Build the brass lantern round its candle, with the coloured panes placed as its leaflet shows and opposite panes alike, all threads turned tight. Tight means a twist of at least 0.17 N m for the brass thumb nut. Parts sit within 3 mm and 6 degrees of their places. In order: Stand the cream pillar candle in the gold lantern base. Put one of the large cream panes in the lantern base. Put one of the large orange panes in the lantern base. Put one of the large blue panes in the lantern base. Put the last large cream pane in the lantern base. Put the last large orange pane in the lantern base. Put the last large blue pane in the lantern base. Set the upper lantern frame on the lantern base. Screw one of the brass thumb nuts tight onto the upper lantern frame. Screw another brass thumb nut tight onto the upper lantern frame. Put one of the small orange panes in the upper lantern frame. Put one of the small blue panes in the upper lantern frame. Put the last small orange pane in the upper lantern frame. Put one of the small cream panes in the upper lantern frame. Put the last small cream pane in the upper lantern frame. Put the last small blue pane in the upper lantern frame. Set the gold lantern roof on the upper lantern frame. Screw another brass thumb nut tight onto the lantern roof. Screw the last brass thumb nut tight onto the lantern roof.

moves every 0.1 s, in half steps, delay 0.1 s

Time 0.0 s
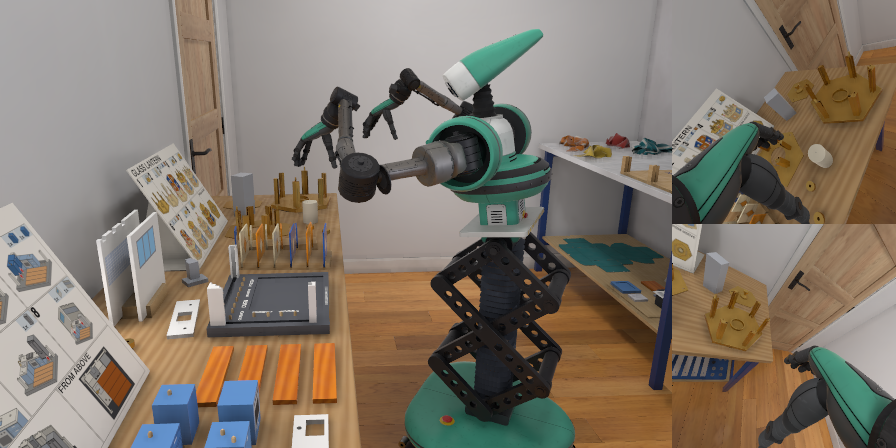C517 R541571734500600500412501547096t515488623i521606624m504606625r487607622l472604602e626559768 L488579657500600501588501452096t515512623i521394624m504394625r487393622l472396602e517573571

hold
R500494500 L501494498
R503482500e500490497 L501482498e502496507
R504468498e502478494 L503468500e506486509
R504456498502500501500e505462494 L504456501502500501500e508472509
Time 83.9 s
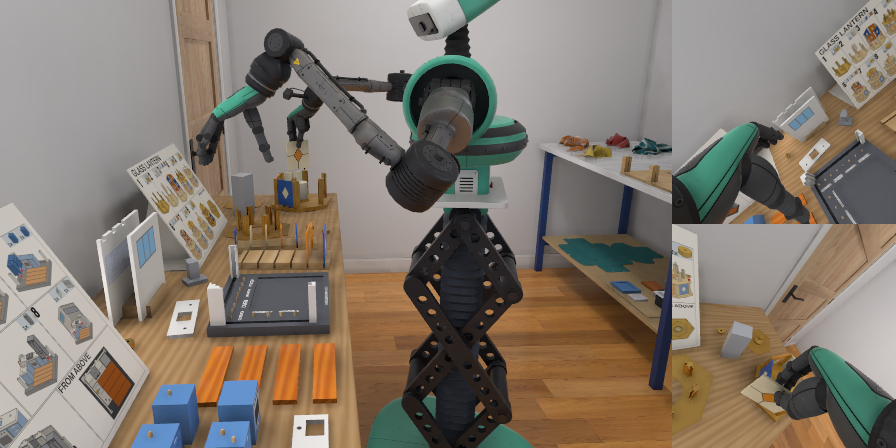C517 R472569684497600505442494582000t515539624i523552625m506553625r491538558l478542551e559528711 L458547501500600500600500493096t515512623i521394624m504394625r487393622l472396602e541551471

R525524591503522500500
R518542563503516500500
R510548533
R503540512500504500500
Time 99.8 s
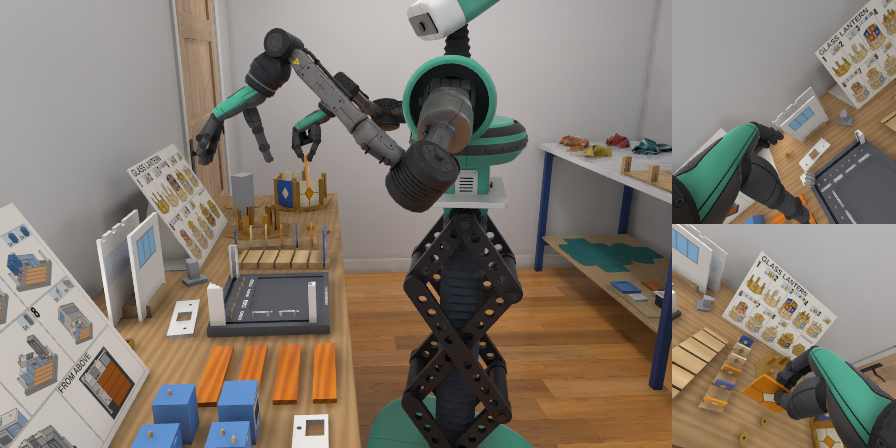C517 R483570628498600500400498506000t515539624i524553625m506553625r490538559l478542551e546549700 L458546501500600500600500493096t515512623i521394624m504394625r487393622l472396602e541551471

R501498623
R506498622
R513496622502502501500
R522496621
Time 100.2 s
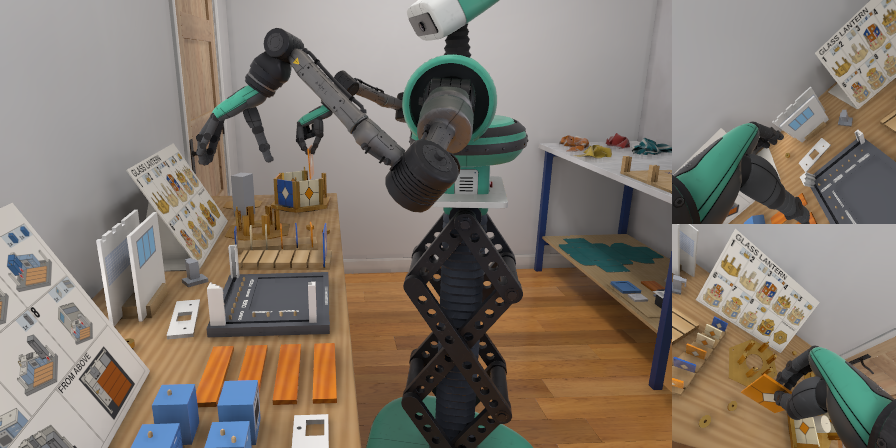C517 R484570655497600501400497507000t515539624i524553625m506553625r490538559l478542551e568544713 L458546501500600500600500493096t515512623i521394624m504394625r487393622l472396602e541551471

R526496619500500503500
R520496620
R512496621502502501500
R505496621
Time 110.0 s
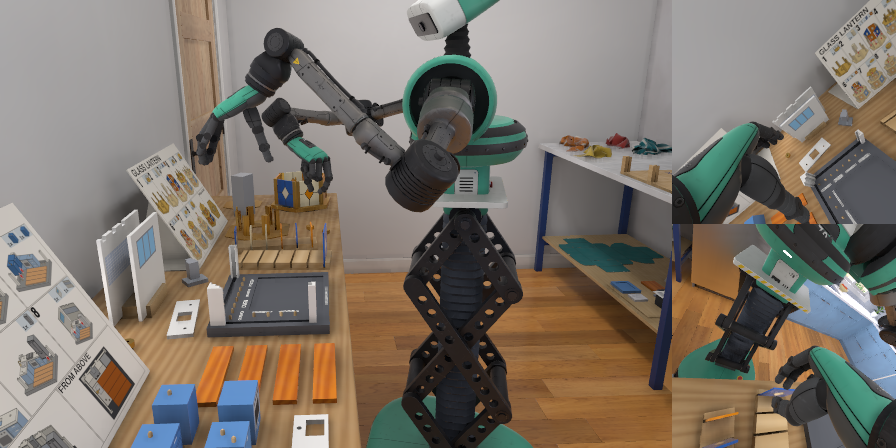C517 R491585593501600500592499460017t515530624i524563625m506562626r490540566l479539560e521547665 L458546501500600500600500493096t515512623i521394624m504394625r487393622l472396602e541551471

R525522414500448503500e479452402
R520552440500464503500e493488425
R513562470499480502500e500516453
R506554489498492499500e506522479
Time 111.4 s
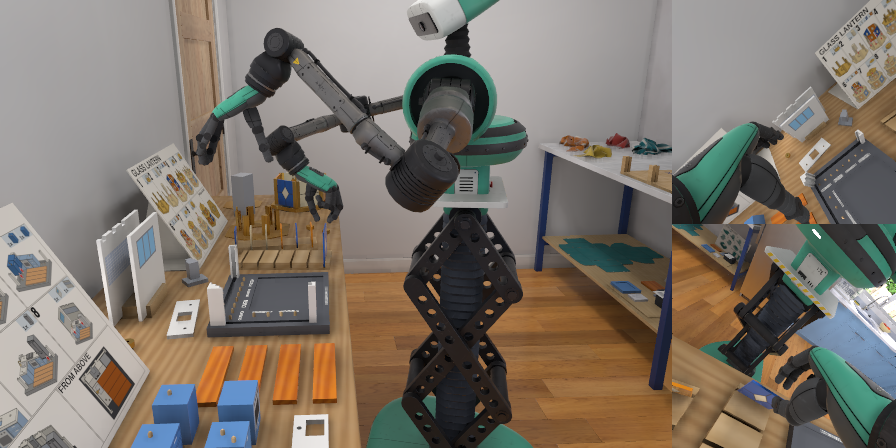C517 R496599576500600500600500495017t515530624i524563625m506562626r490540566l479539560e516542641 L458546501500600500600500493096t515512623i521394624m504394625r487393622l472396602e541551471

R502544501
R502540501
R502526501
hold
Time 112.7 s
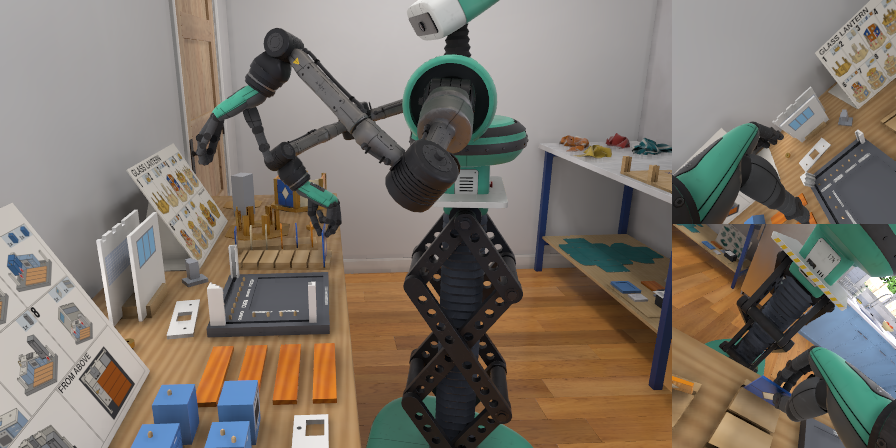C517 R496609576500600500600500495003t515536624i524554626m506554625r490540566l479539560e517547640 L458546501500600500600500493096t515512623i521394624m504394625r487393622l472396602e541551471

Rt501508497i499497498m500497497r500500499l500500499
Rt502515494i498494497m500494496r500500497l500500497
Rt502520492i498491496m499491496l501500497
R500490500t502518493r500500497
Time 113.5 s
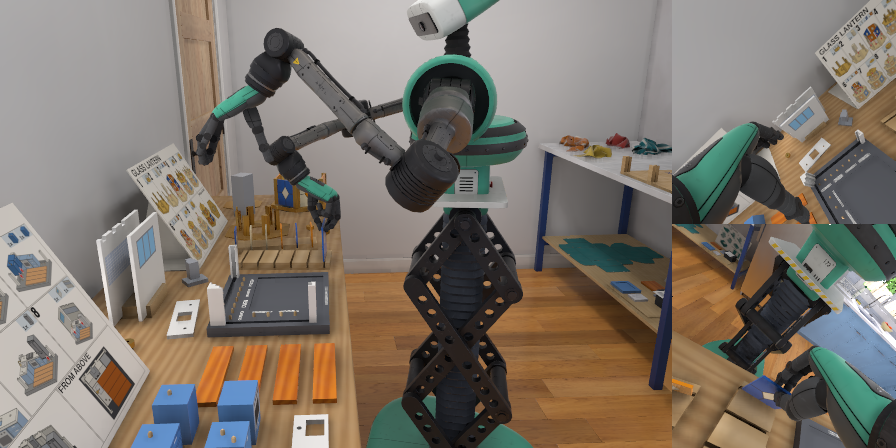C517 R496604576500600500600500495000t515538624i524552625m505552625r490540561l479540555e517544641 L458546501500600500600500493096t515512623i521394624m504394625r487393622l472396602e541551471

R479416534501522498500
R468412553501532498500e496446562
R461414566500540500500r500501498l500501498e499442572
R457424575500548500500e507458578
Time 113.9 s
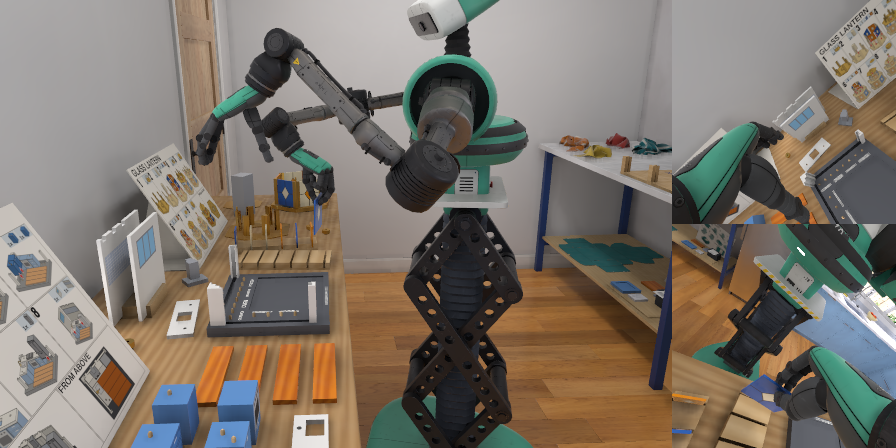C517 R492587583500600500598500481000t515538624i524552625m505552625r491540559l479540553e515535650 L458546501500600500600500493096t515512623i521394624m504394625r487393622l472396602e541551471

R459436582498552499500e517474585
R461454586498554499500r499501499l500501499e522484584
R461476588500556500500e529492584
R463490590500556500500
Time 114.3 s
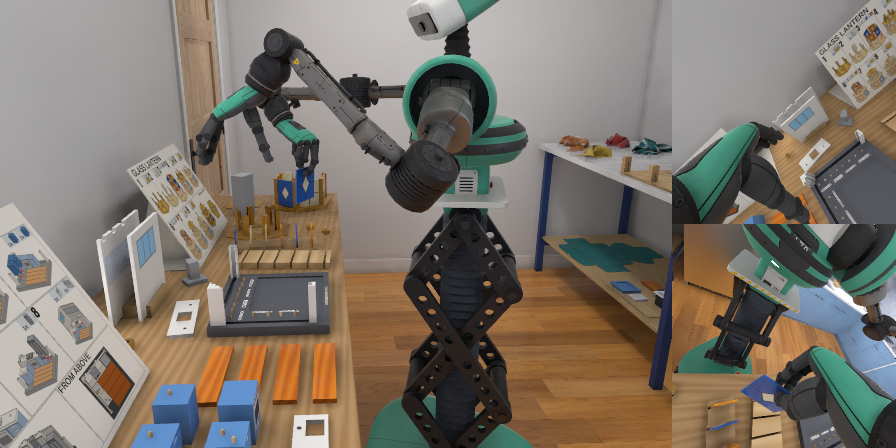C517 R483574600500600500584500446000t515538624i524552625m505552625r490541557l479541551e519529668 L458546501500600500600500493096t515512623i521394624m504394625r487393622l472396602e541551471

R466498589501556498500r500502499
R463498587500558500500
R460500587500558500500
R459500584500554500500
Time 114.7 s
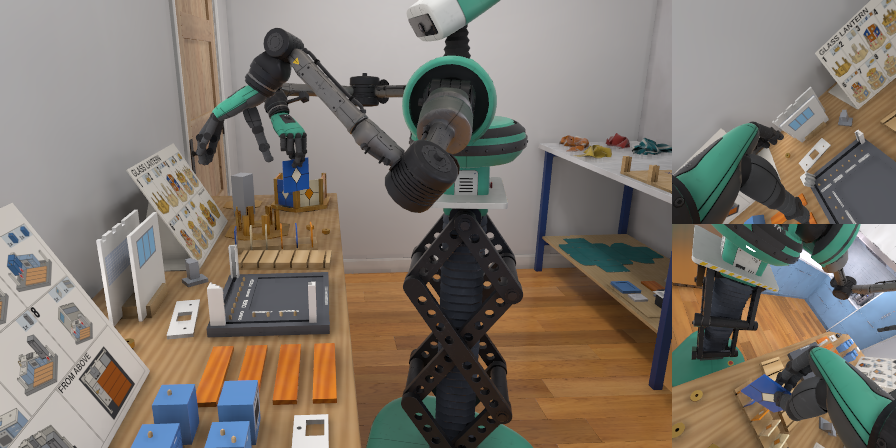C517 R475572619500600500553500415000t515538624i524552625m505552625r490543556l478542551e527529685 L458546501500600500600500493096t515512623i521394624m504394625r487393622l472396602e541551471

R461500578500550500500
R468500566500542500500
R477498548500530500500
R487498528502518501500
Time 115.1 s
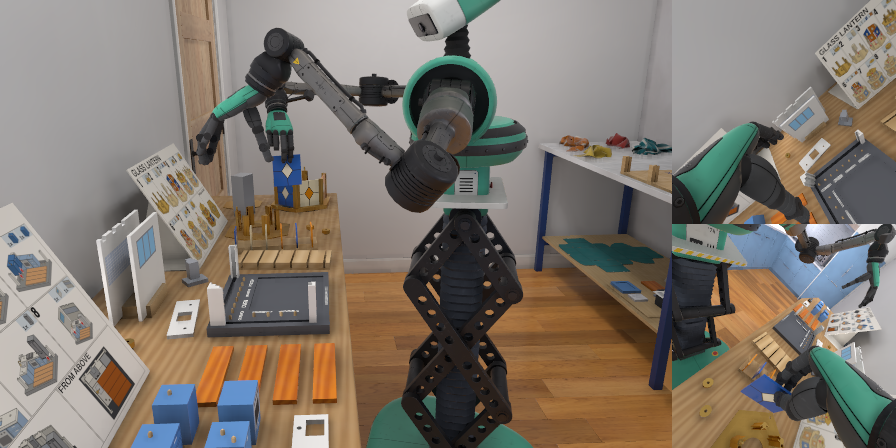C517 R467573636501600500519499402000t515538624i524552625m505552625r490543556l478542551e534530694 L458546501500600500600500493096t515512623i521394624m504394625r487393622l472396602e541551471

R494498511
hold
hold
hold
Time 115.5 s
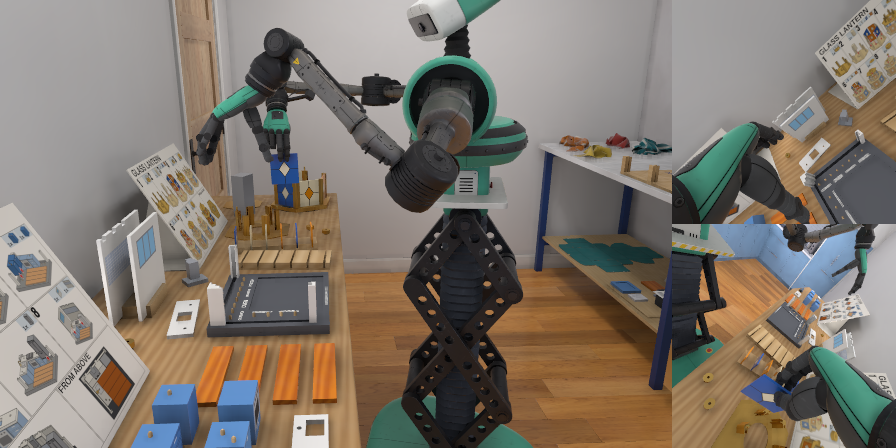C517 R465572640500600500511500401000t515538624i524552625m505552625r490543556l478542551e535530695 L458546501500600500600500493096t515512623i521394624m504394625r487393622l472396602e541551471

hold
hold
R501500498t501517493
hold
hold
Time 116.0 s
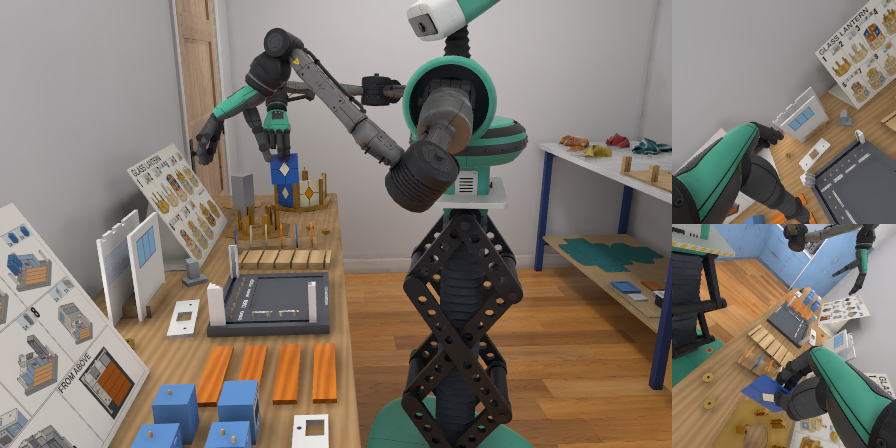C517 R465573640500600500511500401000t515538623i524552625m505552625r490543556l478542551e535530695 L458546501500600500600500493096t515512623i521394624m504394625r487393622l472396602e541551471

hold
Rr500498501
hold
hold
Rr500498501
hold
Rr500498501
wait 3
R503500512497508500500
R508500526496518502500
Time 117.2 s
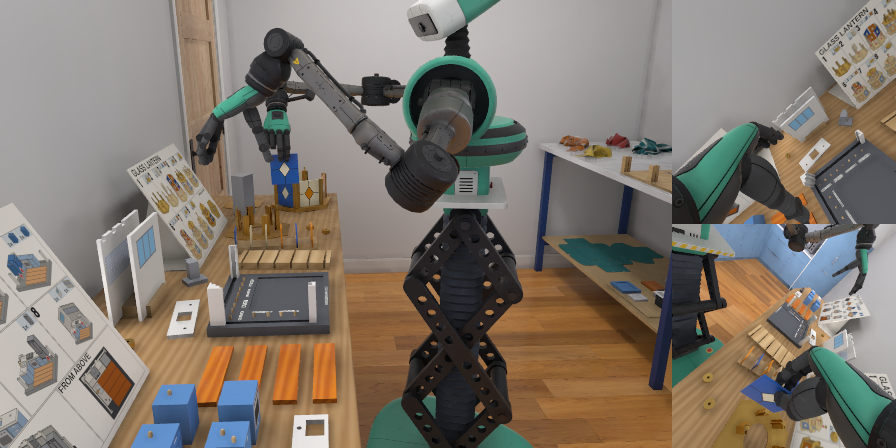C517 R465573640500600500511500401000t515538623i524552625m505552625r490539558l478542551e535530695 L458546501500600500600500493096t515512623i521394624m504394625r487393622l472396602e541551471

R512498544496530502500
R515498556496538502500e557494547
R516498562493542502500
R516498559492540504500
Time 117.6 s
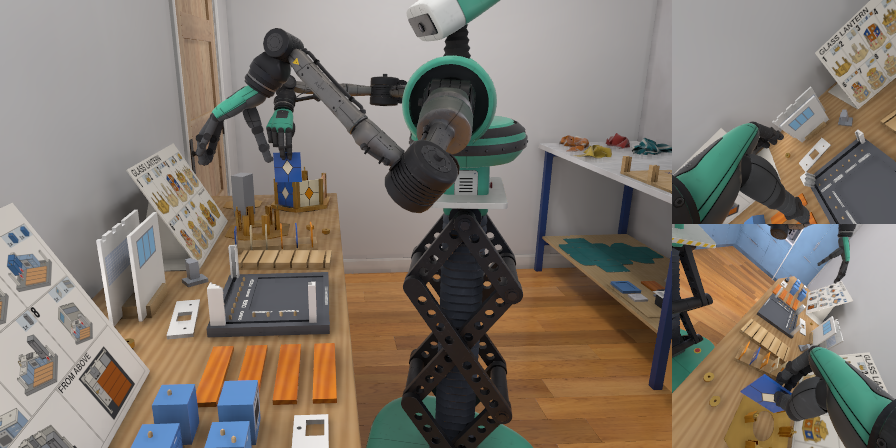C517 R467573648499600498491498400000t515538623i524552625m505552625r490539558l478542551e544530703 L458546501500600500600500493096t515512623i521394624m504394625r487393622l472396602e541551471

R513500547495532504500
R506500532499522502500
R504500515500512500500
R501498506
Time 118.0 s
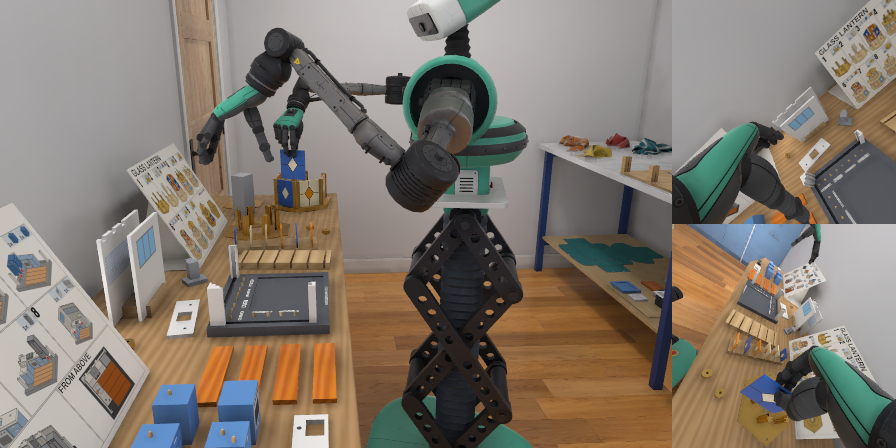C517 R469573658495600495467494406000t515538623i524552625m505552625r490539558l478542551e556530710 L458546501500600500600500493096t515512623i521394624m504394625r487393622l472396602e541551471

R500498500
hold
B500499499
B502492494
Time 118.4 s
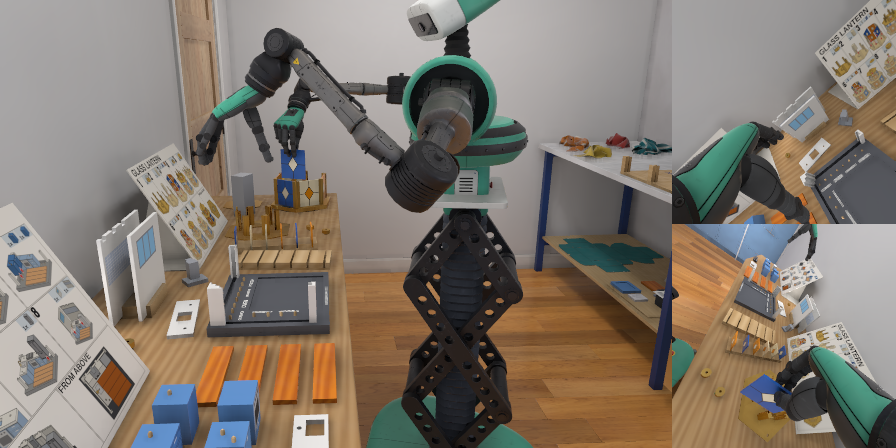C517 R469573659495600495465494406000t515538623i524552625m505552625r490539558l478542551e557530710 L458546501500600500600500493096t515512623i521394624m504394625r487393622l472396602e541551471

B505480485
B508467476
B510455467
B512446461
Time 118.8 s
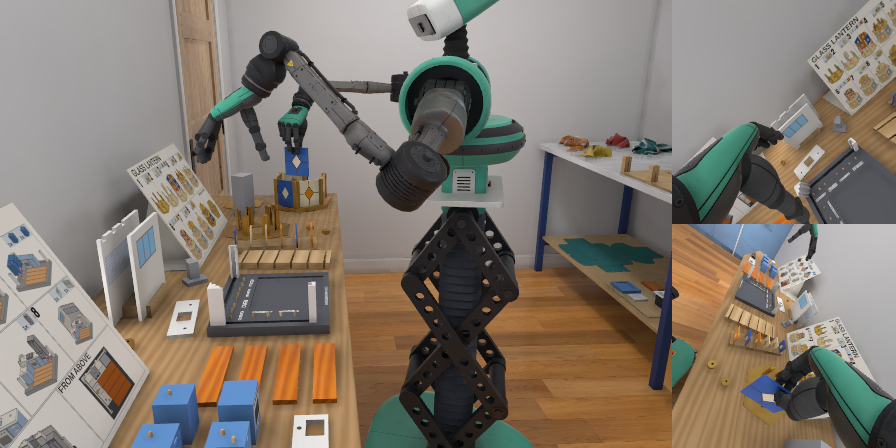C517 R472572670495600496461495408000t515538623i524552625m505552625r490539558l478542551e562530719 L454547512500600501599500488096t515512623i521394624m504394625r487393622l472396602e536551481

B512442457
R503498502499500502500 B512443457
B511447460
R502496491 B510454466
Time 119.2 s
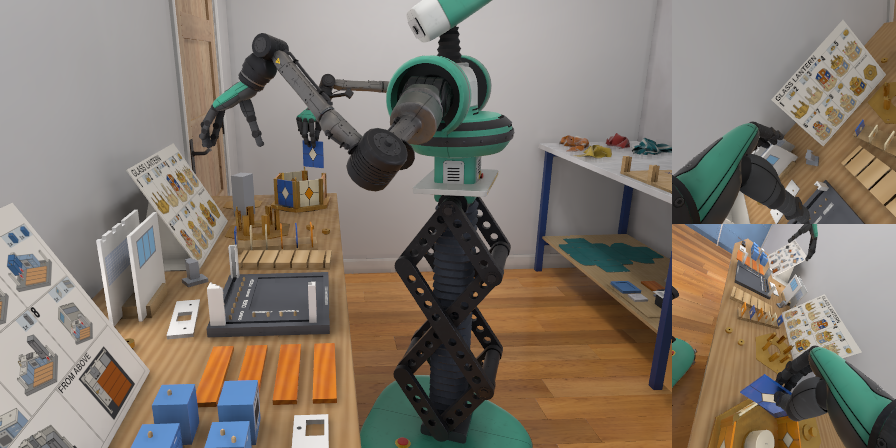C517 R484573710494600495450493414000t515538623i524552625m505552625r490539558l478542551e579530745 L447546556500600499597499476096t515512623i521394624m504394625r487393622l472396602e524551511

B508465474
B506478484
hold
hold
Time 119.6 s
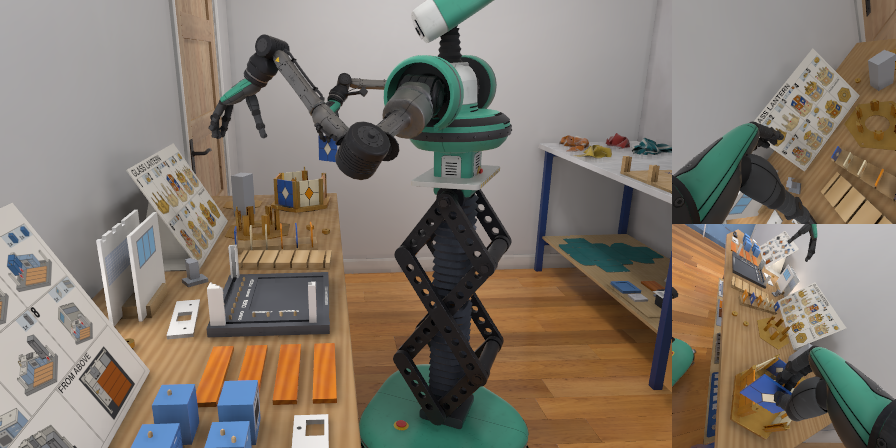C517 R495573734494600495444492418000t515538623i524552625m505552625r490539558l478542551e591530761 L445546583500600499595500469096t515512623i521394624m504394625r487393622l472396602e518551532

hold
hold
hold
hold
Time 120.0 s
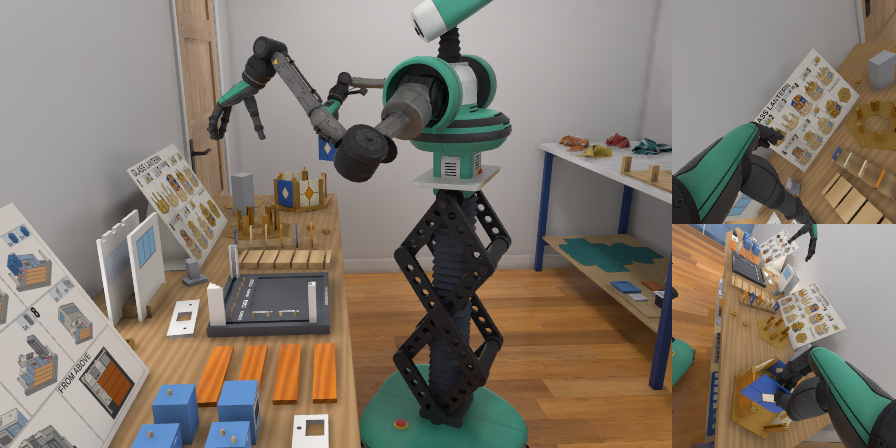C517 R494572732494600496443494418000t515538623i524552625m505552625r490539558l478542551e592530761 L445547581500600500595500468096t515512623i521394624m504394625r487393622l472396602e518551532

hold
hold
hold
hold
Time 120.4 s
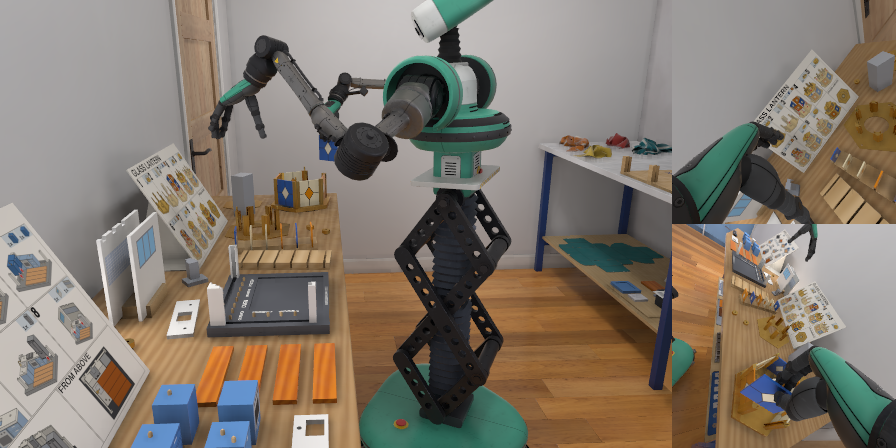C517 R494573733494600496443493418000t515538623i524552625m505552625r490539558l478542551e592530761 L445546583500600500595500468096t515512623i521394624m504394625r487393622l472396602e518551532

R482500511
R462502524
R446510532500502500500
R440518533
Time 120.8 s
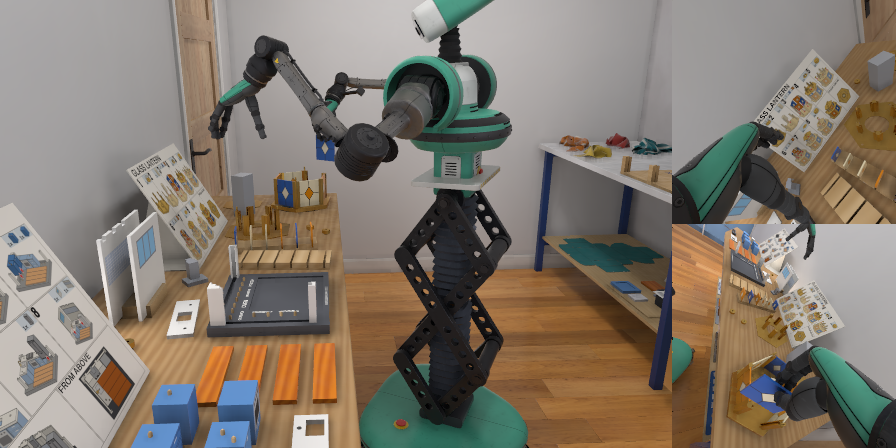C517 R490573735494600496444493418000t515538623i524552625m505552625r490539558l478542551e587531760 L445546582500600500595500469096t515512623i521394624m504394625r487393622l472396602e518551532

R457528520
R481534508
R498522503
R502506501
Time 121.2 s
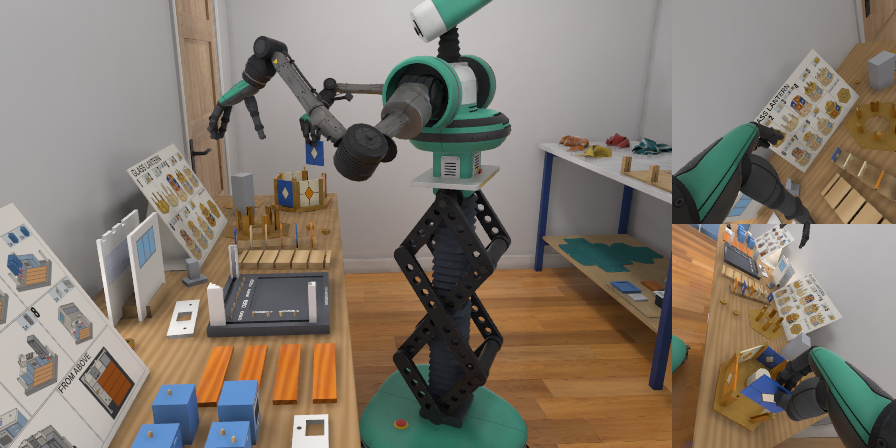C517 R481579740494600496443493418000t515538623i524552625m505552625r490539558l478542551e579533757 L444547582500600500595500468096t515512623i521394624m504394625r487393622l472396602e518551532

hold
hold
hold
hold
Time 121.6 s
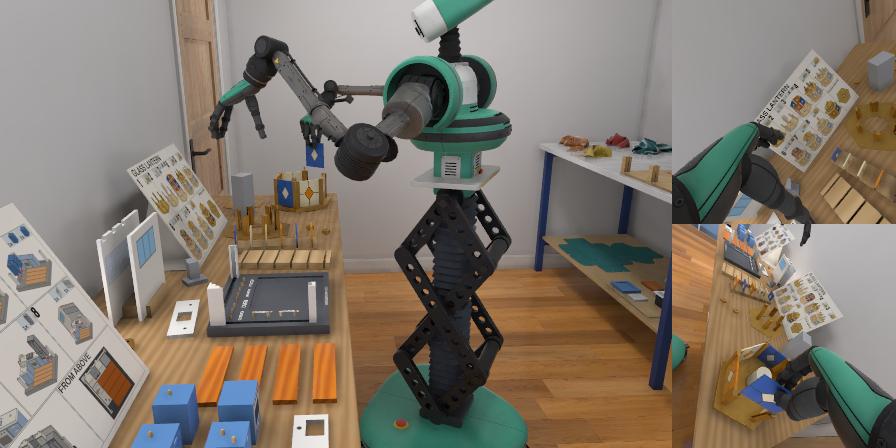C517 R482580740494600496443493418000t515538623i524552625m505552625r490539558l478542551e579534757 L445546582500600500595500468096t515512623i521394624m504394625r487393622l472396602e518551532

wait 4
R502498501
hold
hold
hold
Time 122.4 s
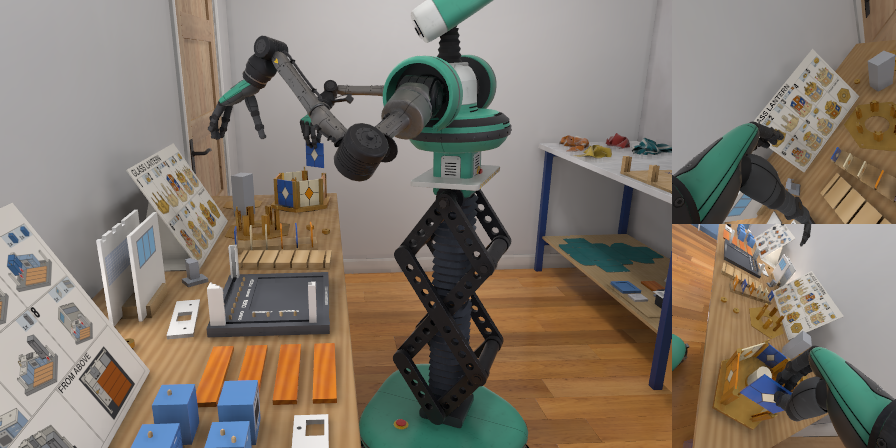C517 R482580740494600496443493418000t515538623i524552625m505552625r490539558l478542551e579534757 L445546582500600500595500468096t515512623i521394624m504394625r487393622l472396602e518551532

R500502500
R499504502498500499500
R499506502
R499508502
R499508502
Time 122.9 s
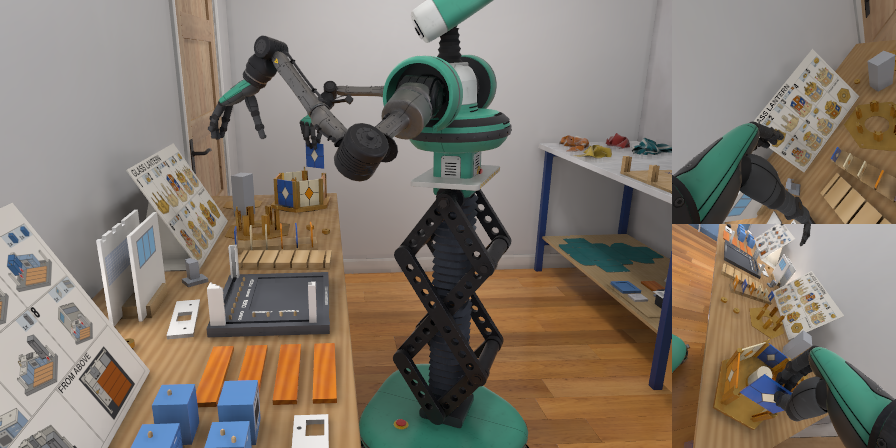C517 R482581740494600495443493418000t515538623i524552625m505552625r490539558l478542551e578534757 L445546582500600500595500468096t515512623i521394624m504394625r487393622l472396602e518551532

R499506502
R497506500
R498508499
R500510500
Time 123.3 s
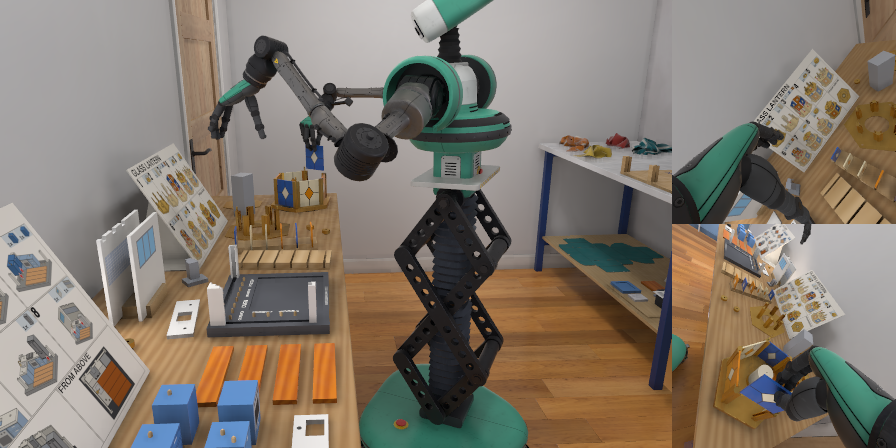C517 R481582740494600495443493418000t515538623i524552625m505552625r490539558l478542551e578535757 L445546582500600500595500468096t515512623i521394624m504394625r487393622l472396602e518551532

R502510501e497498500
R502510501e497498500
R500508500
R501510498
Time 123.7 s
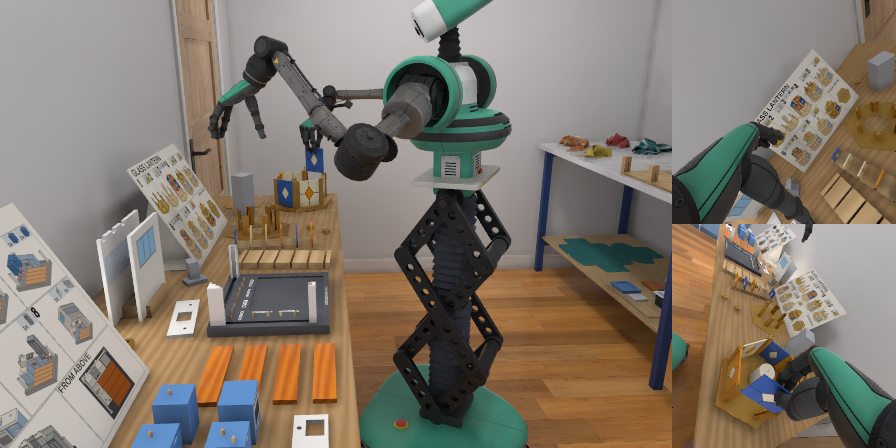C517 R481585741494600495443493418000t515538623i524552625m505552625r490539558l478542551e578535757 L445546582500600500595500469096t515512623i521394624m504394625r487393622l472396602e518551532

R500510500
R500508500
hold
hold
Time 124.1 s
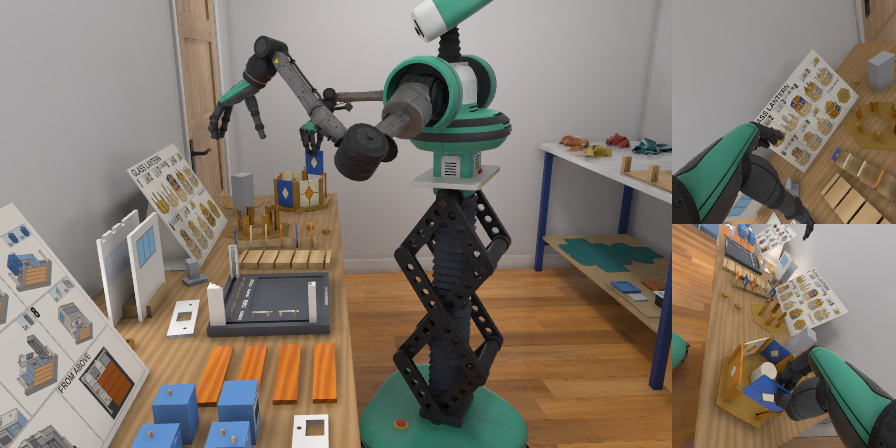C517 R481587740494600495443493418000t515538623i524552625m505552625r490539558l478542551e578536756 L445546582500600500595500468096t515512623i521394624m504394625r487393622l472396602e518551532

hold
R502516501
R502534501
R500548500
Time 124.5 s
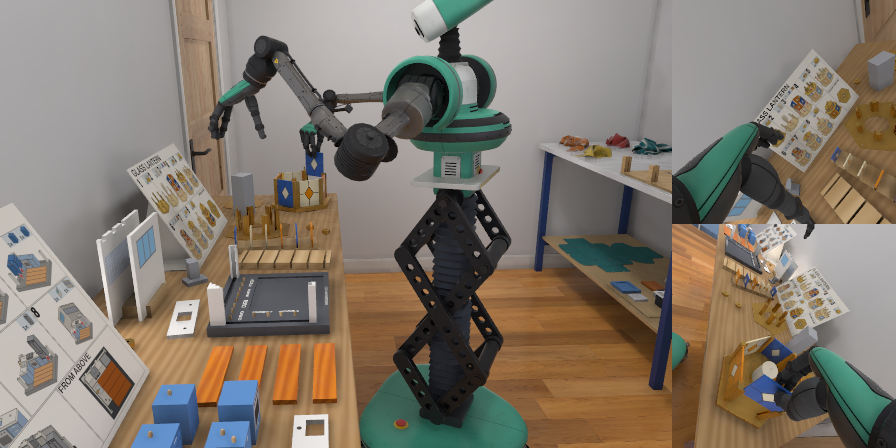C517 R481590740494600495443493418000t515538623i524552625m505552625r490539558l478542551e578537756 L445546582500600500595500468096t515512623i521394624m504394625r487393622l472396602e518551532

R500554500
R500556500
R500554500e492516494
R502544501500500500500
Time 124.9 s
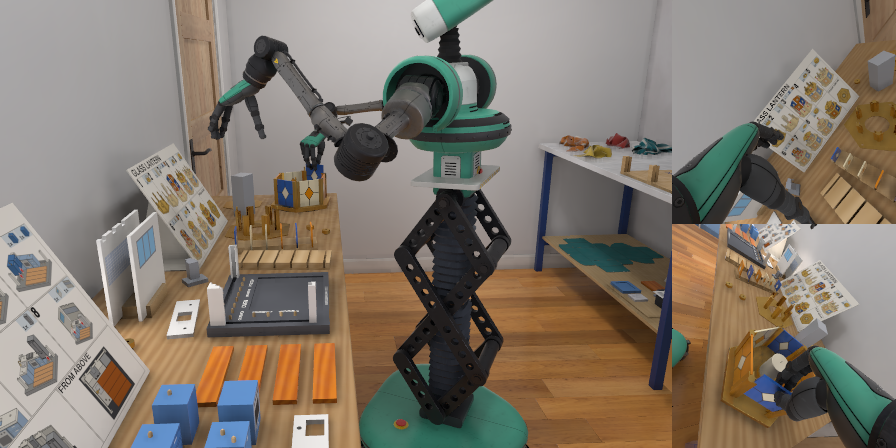C517 R481601740494600495443493418000t515538623i524552625m505552625r490539558l478542551e577542755 L445546582500600500595500468096t515512623i521394624m504394625r487393622l472396602e518551532

R502528501
R502514501
hold
R502500501
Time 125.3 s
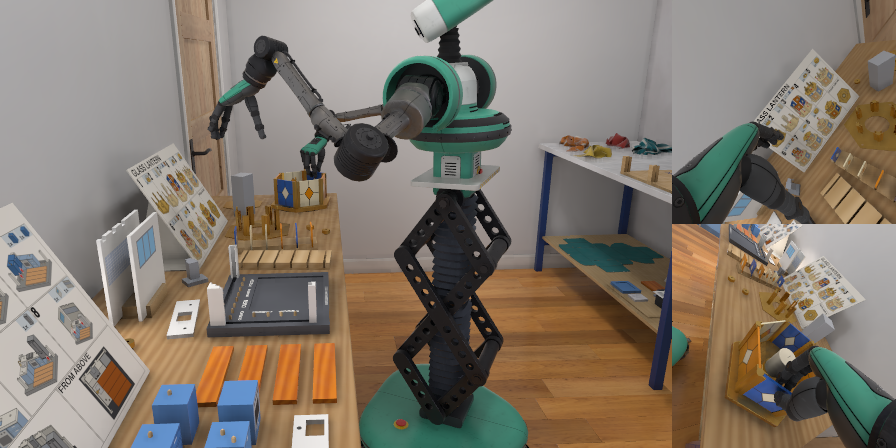C517 R481607740494600495443493418000t515539623i524552625m505552625r490539558l478542551e576544754 L445546582500600500595500468096t515512623i521394624m504394625r487393622l472396602e518551532

hold
Rt501513495i498493497m500494497r500499501
Rt500504499i499498499m500498499r500499500
Rt500499500i500501500m500501500r500501500
Rt500499500i500501500m500501500r500501500
Rt500498500i500501500m500501500
Rt500498500i500502500m500502500
Rt500494500i500507499m500507499r500500501l500499501
Ri500508499m500508499r500500504l501497503
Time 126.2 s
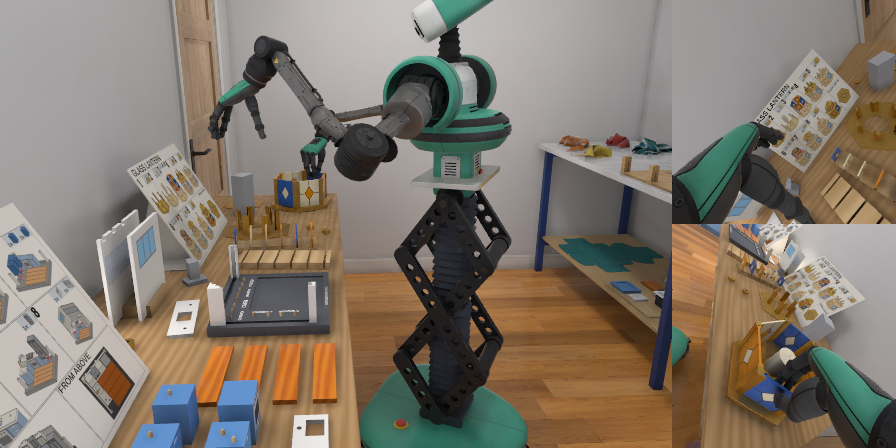C517 R481607740494600495443493418005t515536624i524556626m505556626r491539558l478542551e576544754 L445546582500600500595500468096t515512623i521394624m504394625r487393622l472396602e518551532

Rt500497501i500506500r500500503l500499504
Rt500499501m501503501r499501505l500499503
Rr499501504l500501504
hold
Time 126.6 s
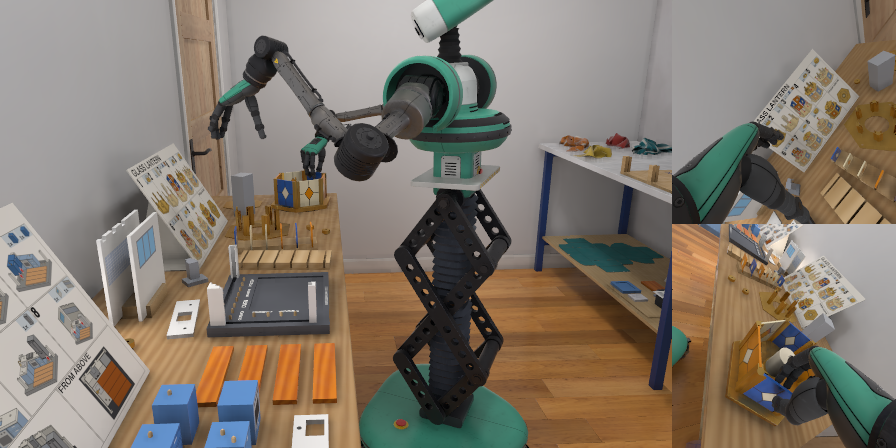C517 R481607740494600495443493418017t515531624i524563625m506563625r490539563l478540555e576544754 L445546582500600500595500468096t515512623i521394624m504394625r487393622l472396602e518551532

Rl500500503
Rr500501501
hold
R500500500l500500501
Li499500500m500507500r500502500
Rl501500501 Li497500500m500533494r500520501l501508504
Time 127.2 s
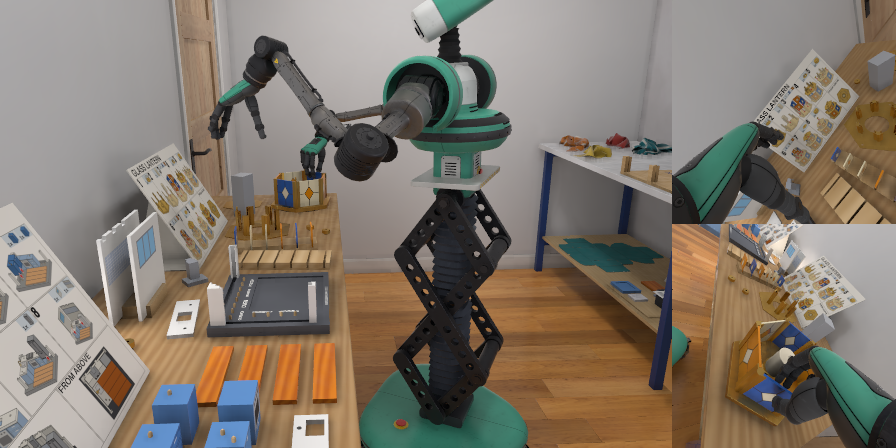C517 R481607740494600495443493418017t515531625i524563625m506563626r490540566l478540558e576544754 L445546582500600500595500468096t515512623i521394624m504394625r487393622l472396602e518551532

Li495500500m501556473r501552487l503537506
Li495500500m502551457r502562458l507561486
Rl500499501 Lm502528460r502543447l506555457
Lr502515460l505527453
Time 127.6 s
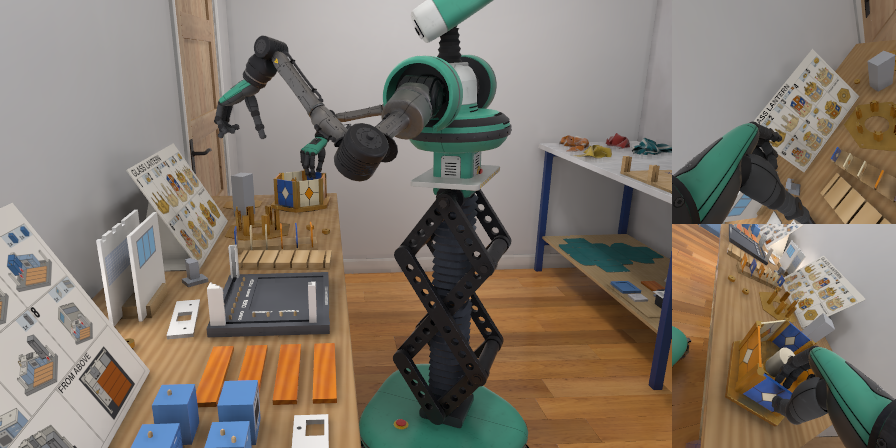C517 R481607740494600495443493418017t515531625i524563625m506563626r490541566l479540559e576544754 L445546582500600500595500469073t515512623i516395624m505453592r489455595l475448600e518551532

Lm500503492r501502486
Lm500501495r500500498l500499493
Lm500500496r500500498l501500498
R500494500 Lr500500498
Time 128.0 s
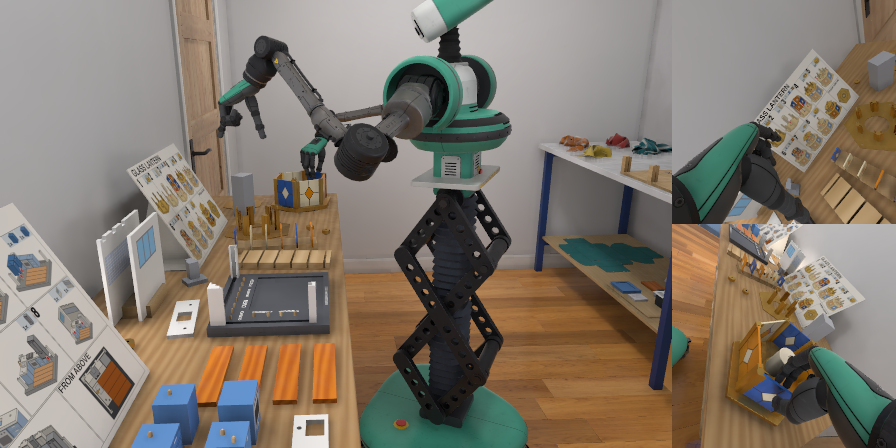C517 R481607740494600495443493418017t515531625i524563625m506563626r490541566l478539560e576544754 L445546582500600500595500468072t515512623i515395624m506457576r490460570l479462562e518551532

R500474500 Lr500500498
R500452500 Lr500500498l500499499
R500428500
R500428500 Lr500499499
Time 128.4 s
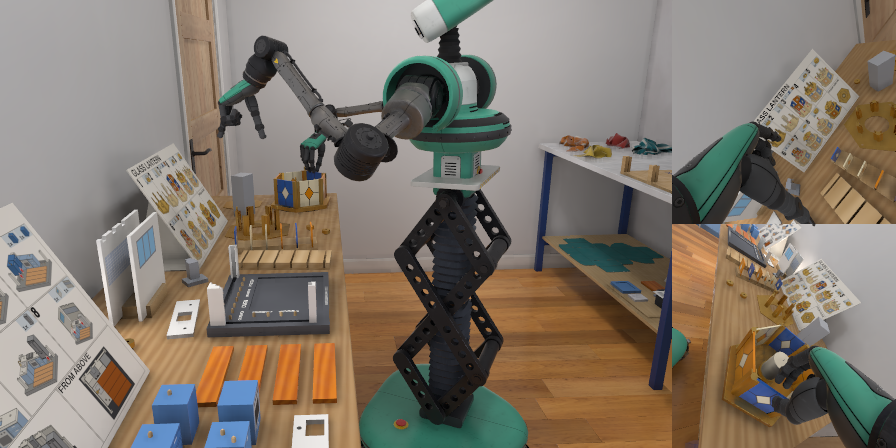C517 R481600741494600495443493418017t515531625i524563625m506563626r490541566l478539560e577542755 L445546582500600500595500468072t515512623i515395624m506456574r490460567l479461560e518551532

R501470498
R501510498
R500516500
hold
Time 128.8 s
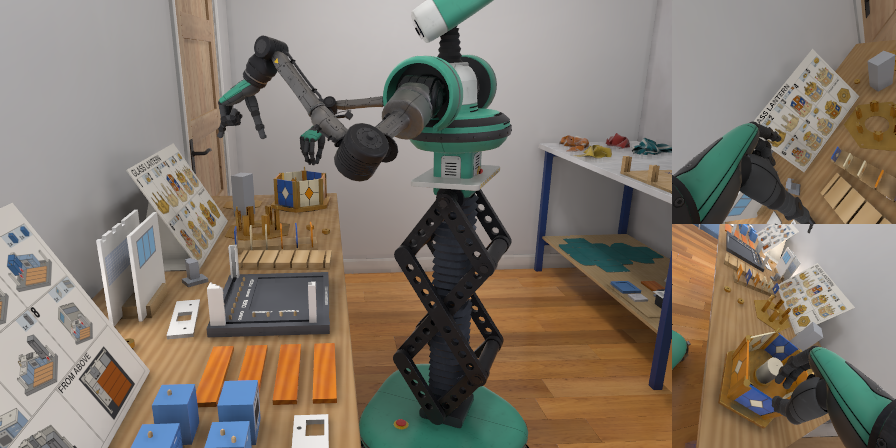C517 R481595740494600495443493418017t515531625i524563625m506563626r490541566l478539560e577540756 L445546582500600500595500468072t515512623i515395624m506456574r490460566l479461560e518551532

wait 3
Rt500498500i499503501m500499499
Rt500488502i499514503m499490492
Rt500473502i497529502m499481474
Rt501465499i494535498m499482460
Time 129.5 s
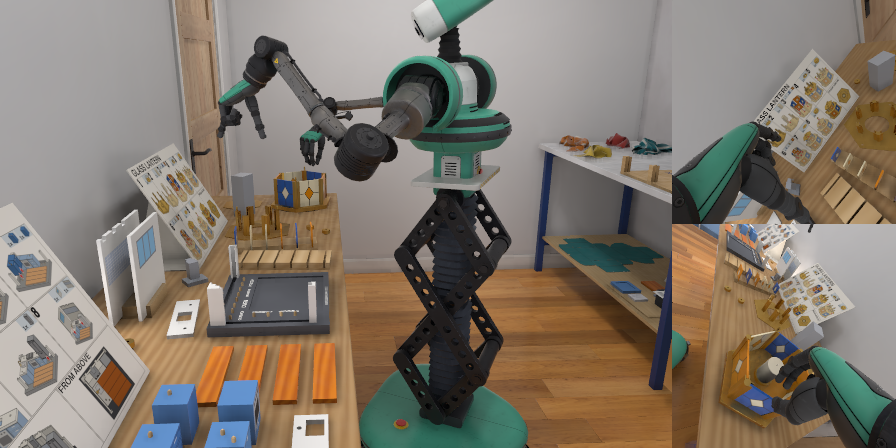C517 R481595740494600495443493418021t515528625i523567627m506560623r490541566l478539560e577540756 L445546582500600500595500468072t515512623i515395624m506456574r490460566l479461560e518551532

Rt501468497i495529496m501491464
Ri494516496m501500476
Rm501501489
Rm500500495
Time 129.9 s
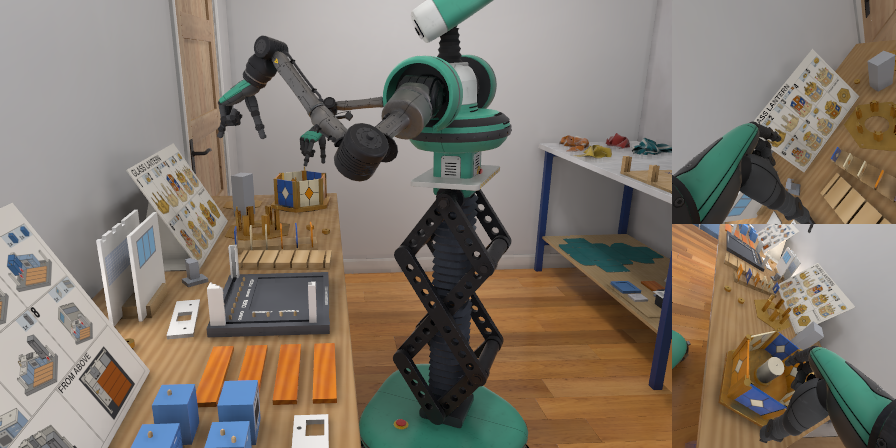C517 R481595740494600495443493418068t516491624i517605624m506543580r490541566l478539560e577540756 L445546582500600500595500468072t515512623i515395624m506456574r490460566l479461560e518551532

hold
Rm500500499
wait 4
L499502504500502500500
L499506512501506498500
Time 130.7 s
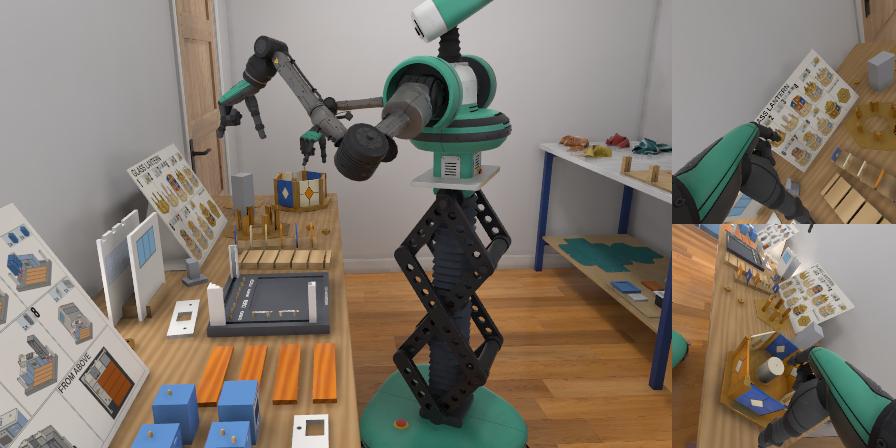C517 R481595740494600495443493418072t516488623i515606624m506544575r490541566l478539560e577540756 L445546582500600500595500468072t515512623i515395624m506456574r490460566l479461560e518551532

L498508519501512498500e494502505
L495512526501516496500e488502509
L494516535501520496500e484502511
Re499494502 L496518542501524496500e483502512
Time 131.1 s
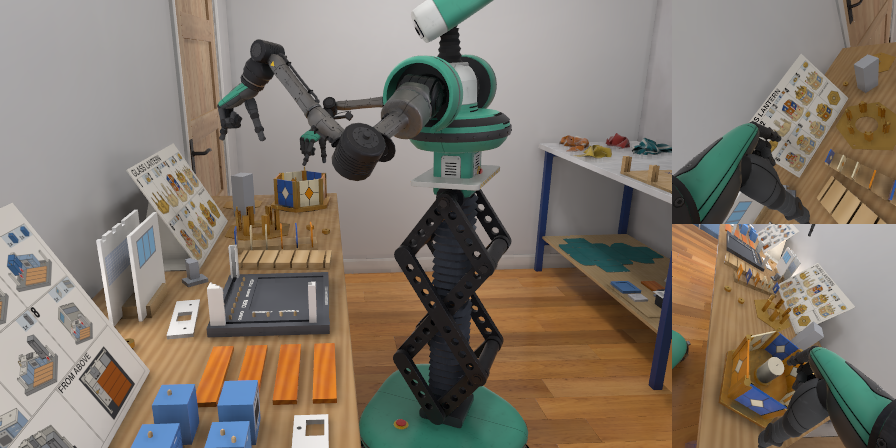C517 R481595740494600495443493418072t516488623i515606624m506544575r490541566l478539560e577540756 L444549587503600500591498459072t515512623i515395624m506456574r490460566l479461560e516551533

L496522549504528495500e482502514
L497522555505532494500e481502516
L497524560505534494500e477498518
L499524564505536496500e476498519
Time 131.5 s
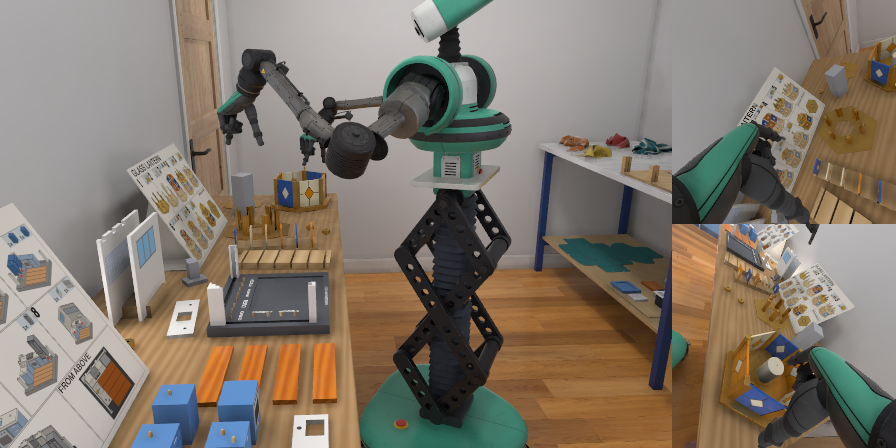C517 R481595740494600495443493418072t516488623i515606624m506544575r490541566l478539560e577539756 L443553598507600501580495440072t515512623i515395624m506456574r490460566l479461560e512551536

L500524567505538496500e476496519
L501524568505540496500e474492521
L503524567507538498500e474488521
L504524565506538499500e476486519
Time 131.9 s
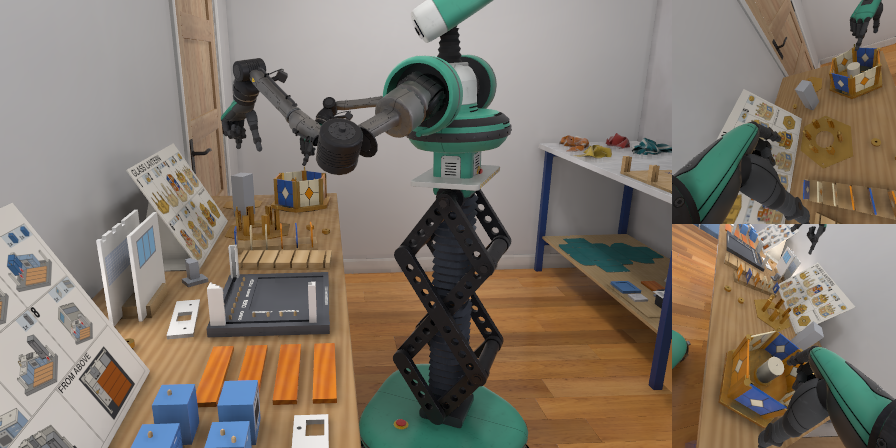C517 R481595740494600495443493418072t516488623i515606624m506544575r490541566l478539560e577539756 L444559613510599501559495420072t515512623i515395624m506456574r490460566l479461560e506549541

L503526562506536499500e476482519
L503524557506534499500e477478518
L500522550504532501500e478476516
L499522544503530502500e478472516
